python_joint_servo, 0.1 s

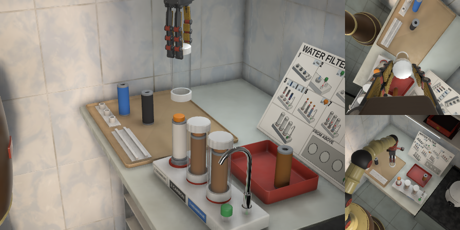R joints -19 25 36 70 0 47 -116, 654 217 1105, 1 1 -100, 71 71 1, 54. Torso joints 426. Base. Camera 329 -956 1471, 22 88 -42, 97 -25 -1
arm.servo_j([-0.332, 0.443, 0.629, 1.223, 0.003, 0.828, -2.028])
arm.gripper.move(0.054)
torso.move(0.426)
base.move(0.000, 0.000, 0.000)

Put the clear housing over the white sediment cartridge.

arm.servo_j([-0.272, 0.353, 0.643, 1.300, 0.003, 0.833, -2.236])
arm.gripper.move(0.045)
